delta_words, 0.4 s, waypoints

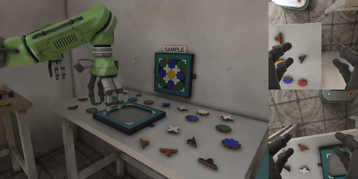R -97 188 553, 0 100 0, -62 0 78, 90, tips 18 -53 147, 18 53 147, -18 53 147, -18 -53 147. L -471 187 1066, 0 100 1, -67 0 74, 90, tips 18 53 147, 18 -52 147, -18 -52 147, -18 52 147. Base. Camera 362, 0 25 97, 100 1 0

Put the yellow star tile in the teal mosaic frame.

R right 2 down 1 away 2 tipaway 0 open 1t500500500i500500500m500500500r500500500 L left 2 down 2 near 7 cw 7 close 1t500500501i500500500m500500500r500500500
